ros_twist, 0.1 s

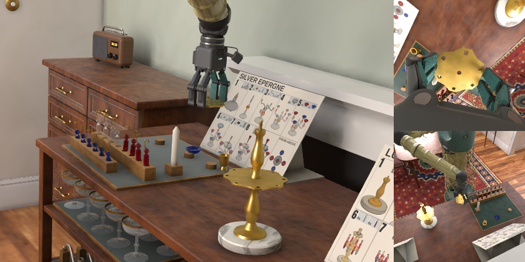R 784 -252 275, 0 0 -100, -89 -45 0, 95. Base. Camera -111 -1728 657, 49 83 -26, 87 -49 7

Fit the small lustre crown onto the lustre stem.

twist: {linear: {x: -0.048, y: -0.224, z: 0.065}, angular: {x: 0.02, y: -0.03, z: -0.23}}
gripper: {position: 0.085}
cmd_vel: {linear: {x: 0.000, y: 0.000}, angular: {z: 0.00}}
